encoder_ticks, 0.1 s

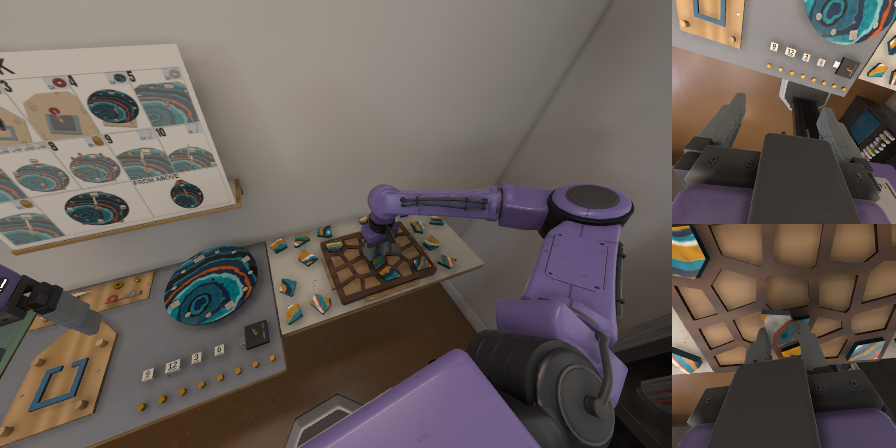R joints 119 70 48 115 -62 -88 67, 444 -324 64, -1 -1 -100, -1 -100 1, 37. L joints 156 67 53 121 -14 -125 93, 373 276 312, 0 0 -100, 0 -100 0, 94. Torso joints 774. Base. Camera 123 -35 630, 62 -30 -72, -43 -90 0
3397,2840,2599,3354,1348,1049,2815,37,3828,2815,2646,3429,1891,622,3106,94,774,0,0,2048

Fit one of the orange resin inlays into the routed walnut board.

3362,2663,2618,3305,1371,1140,2924,28,3829,2816,2646,3429,1892,621,3106,94,774,0,0,2048
